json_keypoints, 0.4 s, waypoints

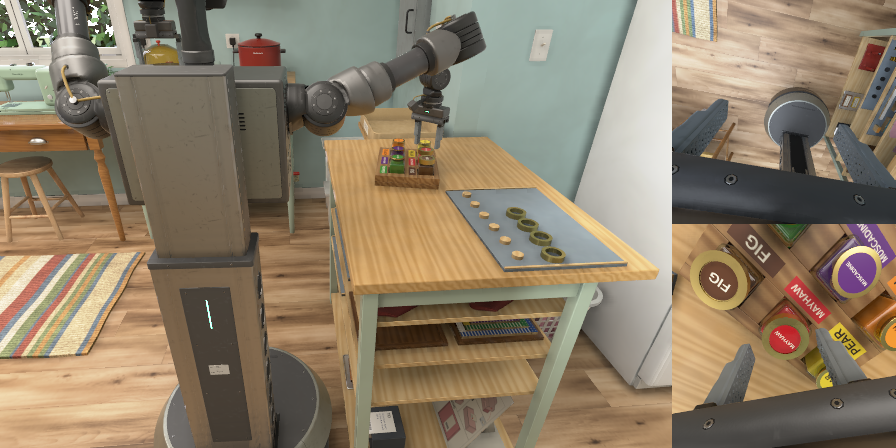R 425 -611 949, 0 0 -100, 70 72 0, 64. L 536 234 1181, 0 0 -100, 0 -100 0, 110. Base. Camera -893 -234 1390, 87 -5 -49, -6 -100 1
{"right": {"points": [425.0, -610.5, 1068.8, 395.6, -640.8, 948.8, 454.4, -580.3, 948.8]}, "left": {"points": [536.4, 234.3, 1301.4, 536.2, 169.5, 1181.3, 536.3, 299.5, 1181.4]}, "base": [0.0, 0.0, 0.000]}

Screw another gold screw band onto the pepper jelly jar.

{"right": {"points": [329.0, -661.0, 1082.6, 315.9, -701.5, 962.7, 342.6, -621.5, 962.5]}, "left": {"points": [535.6, 235.6, 1301.2, 535.5, 170.5, 1181.2, 535.5, 300.5, 1181.2]}, "base": [0.0, 0.1, 0.000]}
